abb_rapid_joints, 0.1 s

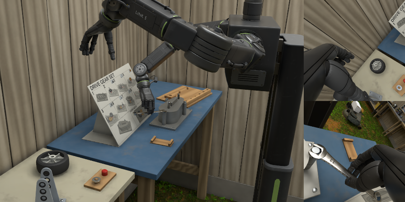R joints 77 41 -118 72 136 -61 -115, 461 -216 94, 0 2 -100, -53 84 1, 8, tips 13 29 105, 19 50 105, 5 49 106, -9 36 47, -18 35 42. L joints 127 71 -105 101 103 -71 6, 511 319 504, 0 0 -100, -90 43 0, 81, tips 13 10 103, 18 -89 104, 3 -90 105, -11 -90 102, -24 -88 86. Torso joints 873. Base. Camera 147 1357 782, 18 -91 -37, -98 -20 2
T_ROB_R: MoveAbsJ [77.5,41.4,-117.8,71.9,136.2,-61.0,-115.4], vmax, fine, tool0;
T_ROB_R: g_MoveTo 8.5;
T_ROB_R: Set_thumb [12.9,28.7,104.6];
T_ROB_R: Set_index [19.1,50.0,105.0];
T_ROB_R: Set_middle [4.8,49.5,105.8];
T_ROB_R: Set_ring [-8.7,35.9,46.9];
T_ROB_R: Set_little [-18.3,35.2,42.4];
T_ROB_L: MoveAbsJ [127.5,70.7,-105.0,100.8,102.6,-70.7,5.6], vmax, fine, tool0;
T_ROB_L: g_MoveTo 80.6;
T_ROB_L: Set_thumb [12.7,10.3,103.3];
T_ROB_L: Set_index [17.7,-89.1,104.2];
T_ROB_L: Set_middle [3.3,-89.6,105.2];
T_ROB_L: Set_ring [-10.5,-90.1,102.1];
T_ROB_L: Set_little [-23.7,-87.9,85.7];
Set_torso [872.6];
Set_base [0.0,0.0,0.0];

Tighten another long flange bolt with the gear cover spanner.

T_ROB_R: MoveAbsJ [77.4,39.4,-117.1,70.1,136.4,-61.5,-114.7], vmax, fine, tool0;
T_ROB_R: g_MoveTo 0.0;
T_ROB_R: Set_thumb [14.1,44.4,99.1];
T_ROB_R: Set_index [18.1,40.8,101.8];
T_ROB_R: Set_middle [4.4,39.2,101.0];
T_ROB_R: Set_ring [-9.0,35.2,47.5];
T_ROB_R: Set_little [-18.0,35.2,42.3];
T_ROB_L: MoveAbsJ [127.4,70.6,-105.0,100.6,102.7,-70.6,5.5], vmax, fine, tool0;
Set_base [0.0,0.2,0.0];
